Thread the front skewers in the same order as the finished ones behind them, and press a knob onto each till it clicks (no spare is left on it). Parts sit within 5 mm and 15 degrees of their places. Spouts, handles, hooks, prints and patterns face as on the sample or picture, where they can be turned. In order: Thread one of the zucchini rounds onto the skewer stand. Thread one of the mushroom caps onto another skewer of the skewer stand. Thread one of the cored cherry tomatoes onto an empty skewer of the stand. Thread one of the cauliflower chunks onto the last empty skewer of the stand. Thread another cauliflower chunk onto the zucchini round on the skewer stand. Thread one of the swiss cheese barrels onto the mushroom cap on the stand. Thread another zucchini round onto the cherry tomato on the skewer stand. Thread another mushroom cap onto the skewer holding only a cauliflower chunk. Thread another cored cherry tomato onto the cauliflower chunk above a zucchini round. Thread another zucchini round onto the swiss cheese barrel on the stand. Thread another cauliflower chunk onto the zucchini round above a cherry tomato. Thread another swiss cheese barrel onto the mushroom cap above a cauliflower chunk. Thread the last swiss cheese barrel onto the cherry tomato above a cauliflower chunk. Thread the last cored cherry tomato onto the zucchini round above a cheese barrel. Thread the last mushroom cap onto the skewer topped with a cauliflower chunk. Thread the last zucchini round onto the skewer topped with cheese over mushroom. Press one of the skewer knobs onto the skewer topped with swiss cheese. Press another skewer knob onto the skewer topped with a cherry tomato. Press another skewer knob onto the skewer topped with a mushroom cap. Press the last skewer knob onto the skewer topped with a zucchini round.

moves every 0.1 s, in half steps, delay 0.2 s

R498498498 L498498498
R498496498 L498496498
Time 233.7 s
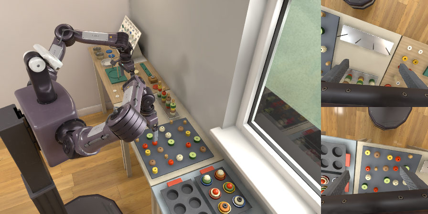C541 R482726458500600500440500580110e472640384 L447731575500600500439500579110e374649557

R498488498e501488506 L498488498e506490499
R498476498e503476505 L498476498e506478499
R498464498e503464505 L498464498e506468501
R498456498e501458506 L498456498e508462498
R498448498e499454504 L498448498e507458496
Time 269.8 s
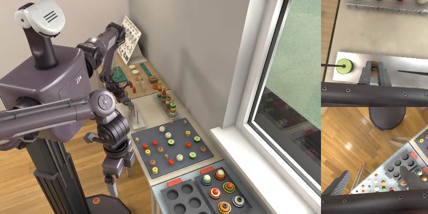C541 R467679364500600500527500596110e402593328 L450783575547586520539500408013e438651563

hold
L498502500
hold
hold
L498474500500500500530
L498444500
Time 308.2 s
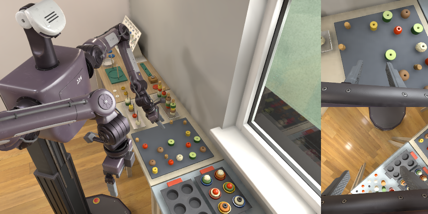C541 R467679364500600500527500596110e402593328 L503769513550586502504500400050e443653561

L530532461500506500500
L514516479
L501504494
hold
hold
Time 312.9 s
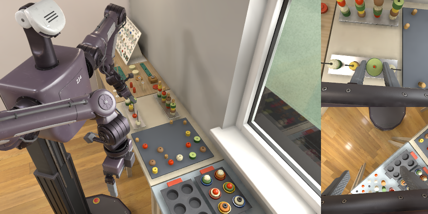C541 R467679364500600500527500596110e402593328 L456757558546587520539500408035e441624560

L498524498
L497524497
L498536498
L497552497
L499560496
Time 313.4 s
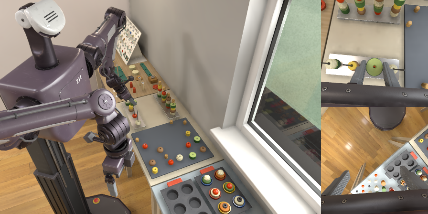C541 R467679364500600500527500596110e402593328 L456762558546587520539501408035e440629562

L500562498
L500562498
L500560498
L500544498
L500526498500500500515
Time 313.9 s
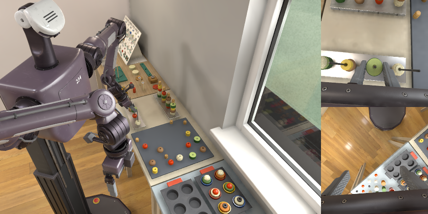C541 R467679364500600500527500596110e402593328 L456777558546586520539500408035e439644563

hold
hold
hold
hold
hold
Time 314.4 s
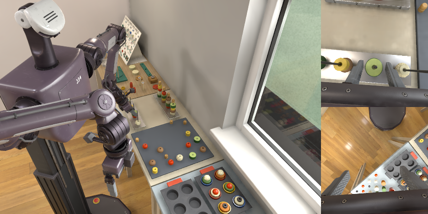C541 R467679364500600500527500596110e402593328 L456783558546586520539500408050e438651563

hold
hold
L498470498
L498440498
L498414498
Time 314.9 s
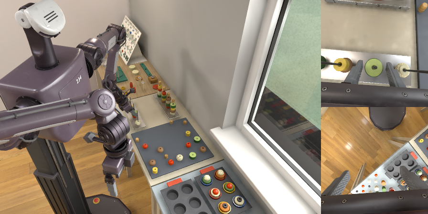C541 R467679364500600500527500596110e402593328 L456783558546586520539500408050e438651563

L501400494500502500500
L513402473500506500500e501402487
L526418449500512498500
L542454428500518498500
L551490411500522500500
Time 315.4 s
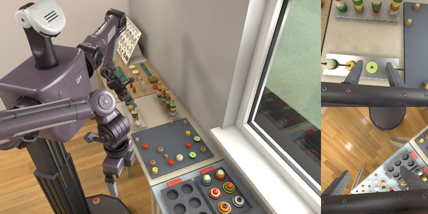C541 R467679364500600500527500596110e402592328 L458761556546587519538501407050e440628562

L555510404498522500500
L555516404498522500500
L556516406500524500500
L553518405500524498500
L551518403500522498500
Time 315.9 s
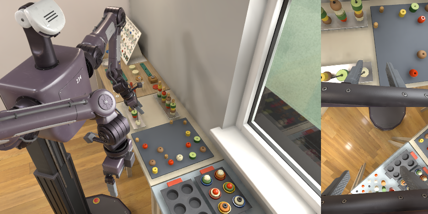C541 R467679364500600500527500596110e402592328 L472757532549587509519500402050e440628562

L551520405500522500500
L552530407500522500500
L549542412500522500500
L544554419500520500500
L539562426500518500500
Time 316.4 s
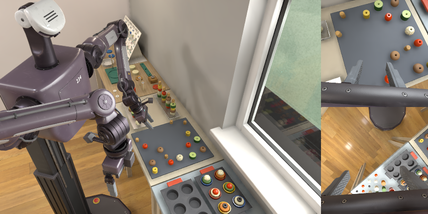C541 R467679364500600500527500596110e402592328 L487764506550587499497500400050e442648562

L531556442500514500500
L520542459498508500500
L508522478498504500500
hold
hold
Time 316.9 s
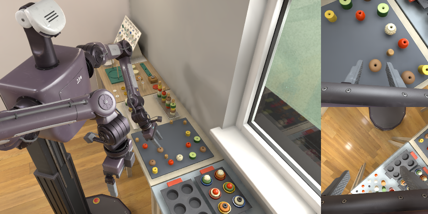C541 R467679364500600500527500596110e402592328 L497780487549587491482500402050e445672555

hold
hold
hold
L502522500
L502542500502500498497
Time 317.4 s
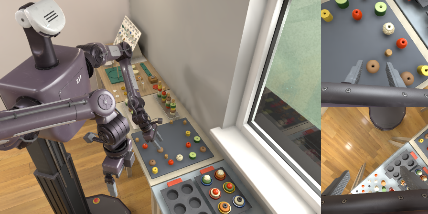C541 R467679364500600500527500596110e402592328 L497780487549587491482500402050e445672555

L500540500
L498532500500500500500
L498520500500500500497
L498510498500500500497
hold
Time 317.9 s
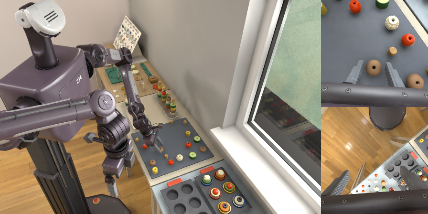C541 R467679364500600500527500596110e402592328 L498789487549587491482500402047e445678552

L498500500500500500497
hold
L498498500500500500497
hold
L498498500500500500497
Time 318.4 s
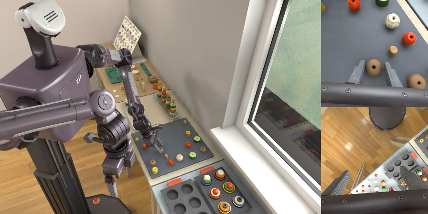C541 R467679364500600500527500596110e402592328 L498790487549587491482500402038e445679551

hold
L498494500500500500497
L492474510500496500500
L483452524500492500497
L468436544500486500500
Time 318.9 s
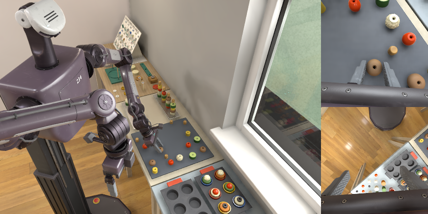C541 R467679364500600500527500596110e402592328 L498788488549587492483500402035e445677553

L458430562500482498497
L452436572500478498500
L447444577500474500500
L444448582500474500497
L444452584500474500500
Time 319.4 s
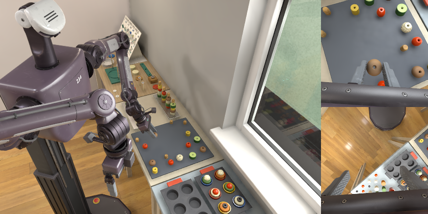C541 R467679364500600500527500596110e402592328 L488772503550586499498500400034e442660560

L443456586500472500500
L443458586500472500500
L441464586502474500500
L442470584502474500500
L450484572500476500500e495464495
